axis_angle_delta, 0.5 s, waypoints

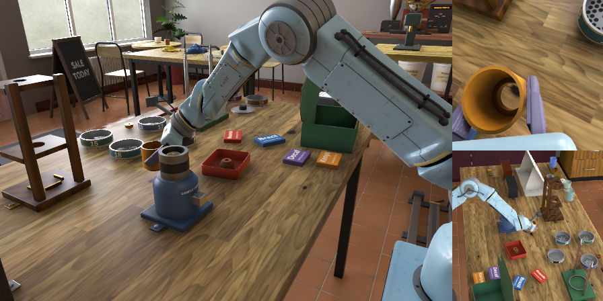R 748 -3 67, 61 44 -66, 58 -82 -1, 57. Camera 181 581 401, 48 -79 -39, -86 -51 -1

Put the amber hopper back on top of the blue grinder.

position: -3.8 2.4 10.0; rotation: 0.08 0.10 0.99 0.6; gripper: 5.0
